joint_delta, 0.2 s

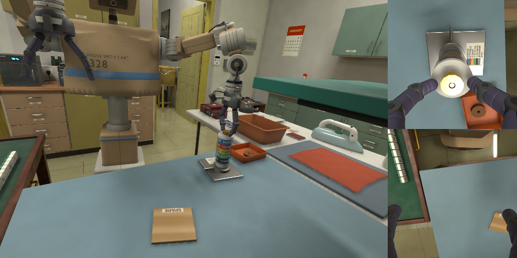R joints 134 -3 -125 68 -76 53 63, 436 -121 353, 0 0 -100, 0 100 0, 126, tips 0 -74 146, 0 74 147. L joints 110 37 -122 71 -76 21 124, 463 394 179, 0 0 -100, -100 -3 0, 37, tips 0 27 146, 0 -26 146. Torso joints 558. Base. Camera 1049 39 425, -88 33 -35, 32 94 8

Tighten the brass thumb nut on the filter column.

L500499499498500501498493t500497500i500503500 B500500500
